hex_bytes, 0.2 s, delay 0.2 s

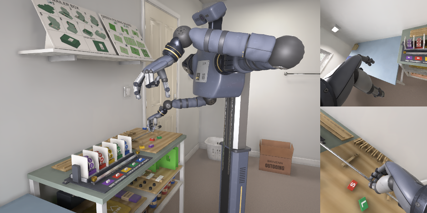R -64 422 1527, -8 98 -16, -95 -3 30, 3, tips 16 37 125, 22 57 126, 4 54 126, -13 51 122, -28 53 109. L -24 77 738, 0 100 0, 96 0 29, 90, tips 15 6 124, 24 -99 125, 7 -99 125, -10 -40 66, -21 -39 60. Base. Camera 492, 0 16 99, 100 0 0

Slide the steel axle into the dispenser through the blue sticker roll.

92383282D800800800FFF800800800800800800800800800800800800800800800800800800800800800100800800800800800800800800800800800800800800800800800800
